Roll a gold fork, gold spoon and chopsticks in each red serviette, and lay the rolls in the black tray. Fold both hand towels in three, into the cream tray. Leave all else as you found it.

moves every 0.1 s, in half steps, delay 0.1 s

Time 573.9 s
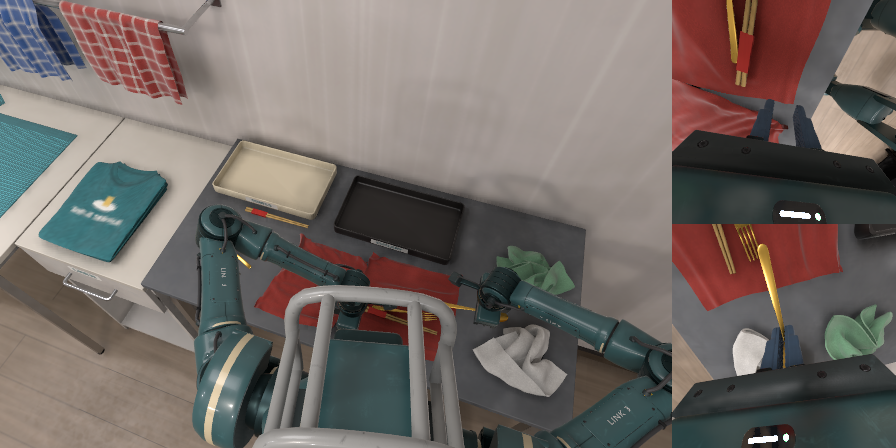C557 R572760355505599515525484596005e620683300 L498770349500600500473500404028e428689368

R415522514498496501500e450508565 L470500512
R418522515498496501500 L476500510
R419524517 L480500508
R423524517 L483500507
R425524517502498499500 L485500506
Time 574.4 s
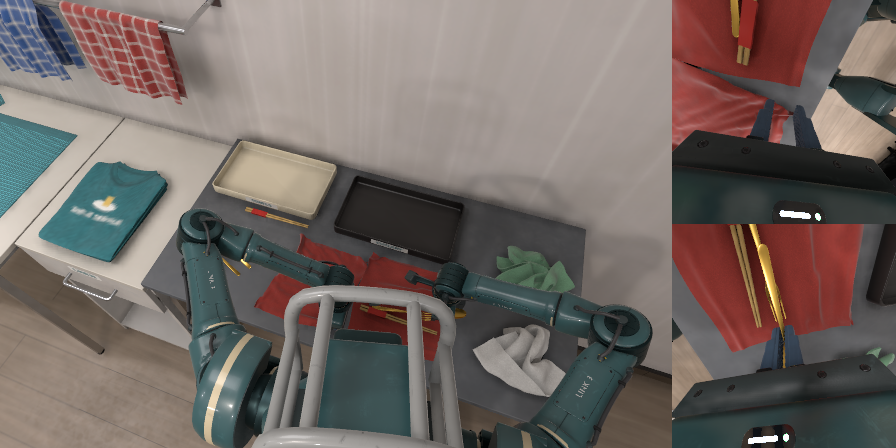C557 R551766358505599513522487597005e609686313 L491770351500600500473500404028e422688366

R435522515 L488500503
R448518510 L490500502
R472508505
R492502501 L498500501
hold
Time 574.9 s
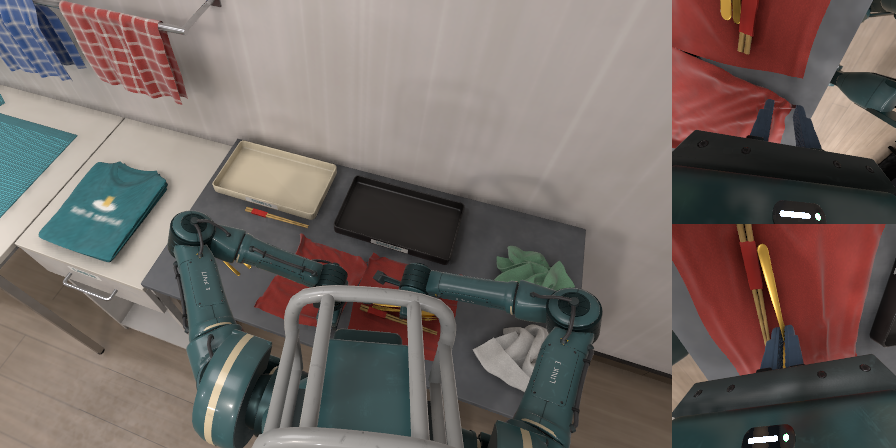C557 R536771361505599513521486597005e596690323 L488770352500600500473500404028e419688365

hold
hold
hold
R501500502
R501500504
hold
